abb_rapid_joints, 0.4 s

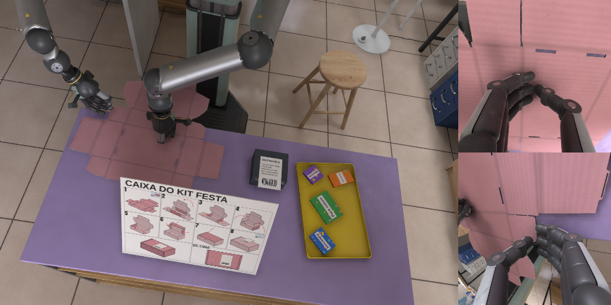R joints 71 70 -98 104 -51 11 -148, 440 -293 850, 1 47 -88, 0 -88 -47, 4, tips 0 -12 145, 23 10 147, 0 10 147, -23 10 147. L joints 83 -2 -110 73 -70 -1 -14, 505 -52 839, 1 1 -100, 100 0 1, 0, tips 0 8 143, 23 -8 145, 0 -9 145, -23 -9 145. Torso joints 785. Base. Camera 1058 173 1899, -45 1 -89, -18 98 10
T_ROB_R: MoveAbsJ [71.0,70.5,-98.1,104.1,-51.0,11.3,-148.4], vmax, fine, tool0;
T_ROB_R: g_MoveTo 4.5;
T_ROB_R: Set_thumb [0.0,-11.7,145.1];
T_ROB_R: Set_index [23.0,10.5,146.6];
T_ROB_R: Set_middle [0.0,10.5,146.6];
T_ROB_R: Set_ring [-23.0,10.5,146.6];
T_ROB_L: MoveAbsJ [83.4,-1.9,-109.8,73.5,-69.6,-1.4,-13.9], vmax, fine, tool0;
T_ROB_L: g_MoveTo 0.0;
T_ROB_L: Set_thumb [0.0,7.7,143.1];
T_ROB_L: Set_index [23.0,-8.4,145.4];
T_ROB_L: Set_middle [0.0,-8.5,145.2];
T_ROB_L: Set_ring [-23.0,-8.7,145.1];
Set_torso [785.3];
Set_base [0.0,0.0,0.0];

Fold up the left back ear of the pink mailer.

T_ROB_R: MoveAbsJ [69.7,69.2,-98.4,102.8,-49.7,10.8,-148.7], vmax, fine, tool0;
T_ROB_R: g_MoveTo 4.8;
T_ROB_R: Set_thumb [0.0,-11.6,145.2];
T_ROB_R: Set_index [23.0,11.0,146.5];
T_ROB_R: Set_middle [0.0,11.0,146.5];
T_ROB_R: Set_ring [-23.0,11.0,146.5];
T_ROB_L: MoveAbsJ [82.6,-2.9,-110.5,71.9,-69.0,-1.4,-14.7], vmax, fine, tool0;
T_ROB_L: Set_thumb [0.0,6.4,142.6];
T_ROB_L: Set_index [23.0,-7.8,145.8];
T_ROB_L: Set_middle [0.0,-7.9,145.7];
T_ROB_L: Set_ring [-23.0,-8.1,145.6];
Set_torso [784.5];
Set_base [-0.1,0.1,0.0];
